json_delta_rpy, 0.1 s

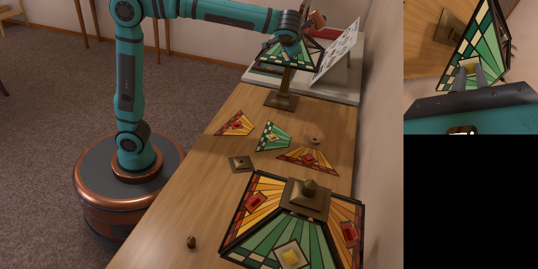R 523 489 299, -22 66 -71, -83 25 50, 21. Base. Camera 1061 -620 809, -53 58 -62, 74 68 1

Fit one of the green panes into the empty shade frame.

{"arm": {"position": {"x": -1.1, "y": 3.0, "z": -1.5}, "rotation": {"roll": 0.3, "pitch": 0.0, "yaw": 0.0}, "grip": 0.00}}
